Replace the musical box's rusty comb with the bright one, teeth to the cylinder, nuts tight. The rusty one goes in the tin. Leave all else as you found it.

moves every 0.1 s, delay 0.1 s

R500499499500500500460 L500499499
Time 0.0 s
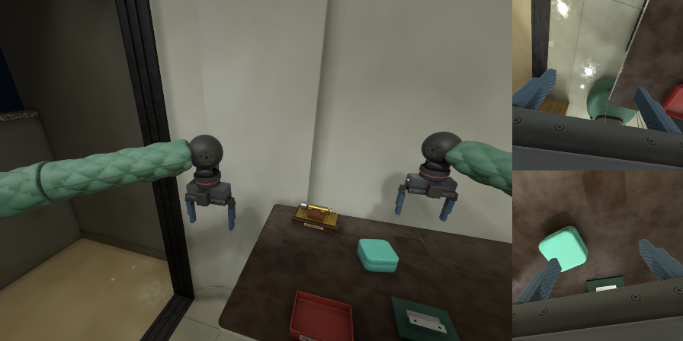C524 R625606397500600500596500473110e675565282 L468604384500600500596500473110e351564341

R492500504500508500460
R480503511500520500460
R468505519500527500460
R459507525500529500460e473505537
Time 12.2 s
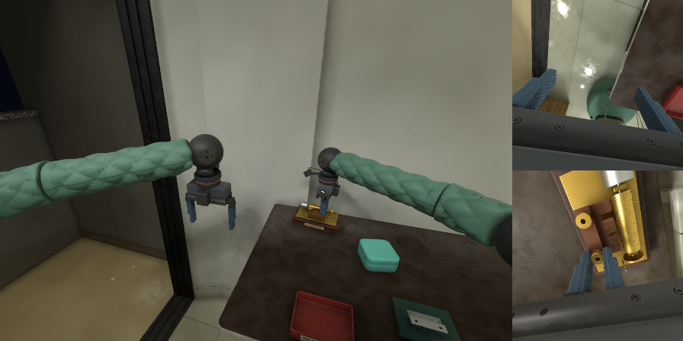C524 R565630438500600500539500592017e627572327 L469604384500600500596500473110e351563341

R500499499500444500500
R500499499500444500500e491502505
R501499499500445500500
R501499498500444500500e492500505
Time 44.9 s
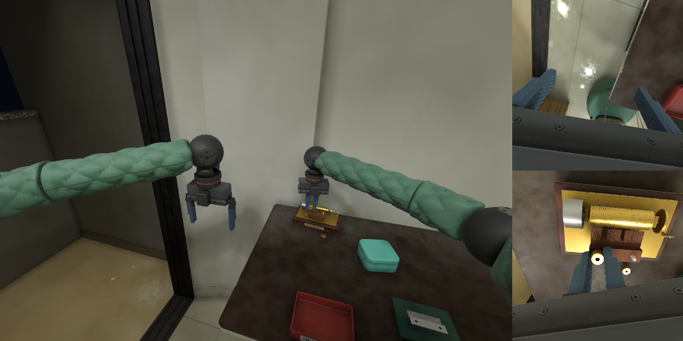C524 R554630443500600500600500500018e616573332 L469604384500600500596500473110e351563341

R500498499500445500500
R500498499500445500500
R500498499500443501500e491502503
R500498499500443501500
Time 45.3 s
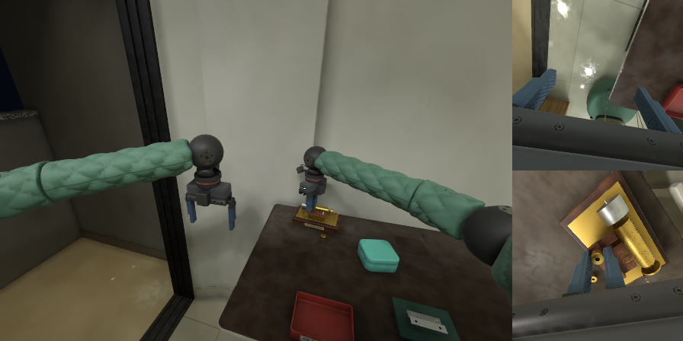C524 R554630443500600500568500573018e616573332 L469604384500600500596500473110e351563340

R500498498500445500500e491499504
R500498499500445500500
R500498499500444500500
R500498498500444500500e490502505
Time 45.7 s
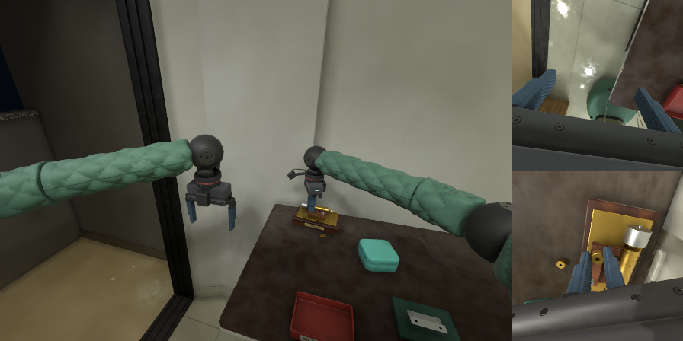C524 R554630443500600500490500600018e617571332 L469604384500600500596500473110e351563340

R500498498500443500500
R500498498500444500500
R500498498500443501500e491502504
R500498498500445501500
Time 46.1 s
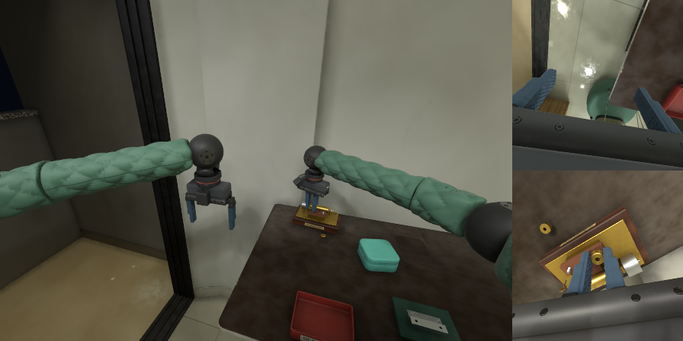C524 R554630443501600500419500559018e617571332 L469604384500600500596500473110e351563340

R500498498500444500500
R500498498500447500500e491503503
R500498498500467500500
R500498498500488500500
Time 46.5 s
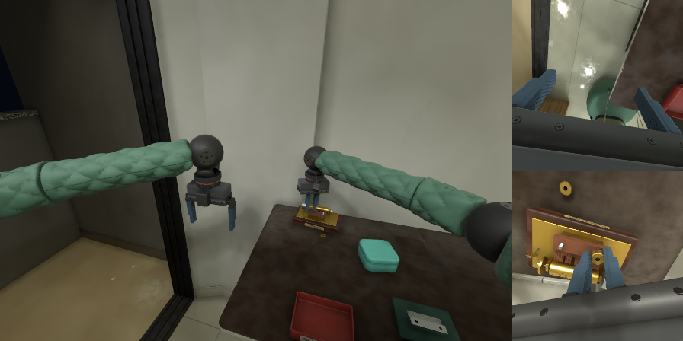C524 R554630443500600500402500482018e617570332 L469604384500600500596500473110e351564340

hold
hold
R500498498500514500510
R500498498500529500500
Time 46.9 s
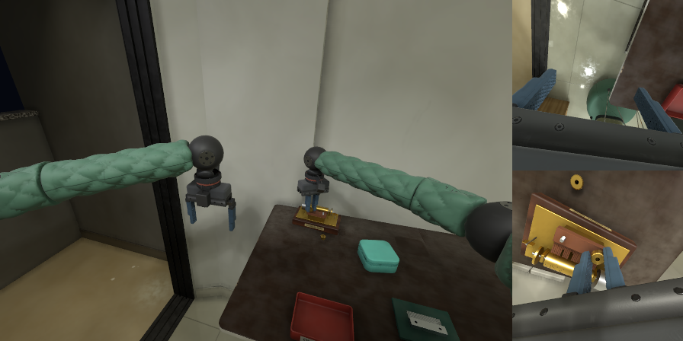C524 R554631443500600500404500472018e617570332 L469605384500600500596500473110e351564340

R500498498500543500500e491504503
R501499499500552500500
R501498499500555500500
R501499499500556500500e490506504
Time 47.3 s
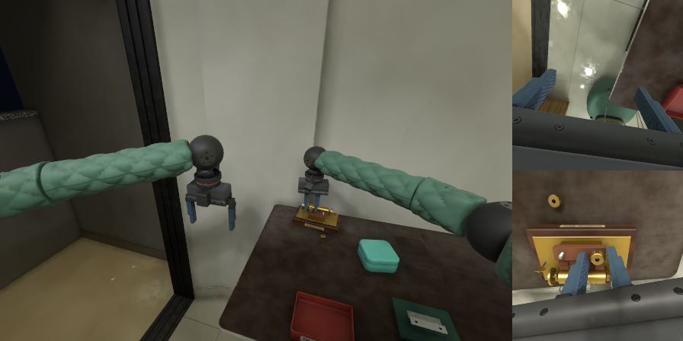C524 R554630443500600500404500529028e617571332 L469604384500600500596500473110e351564340

R501499499500556500500
R501498499500557500500e491504503
R500498498500556500500
R501497498500556500500e490505505
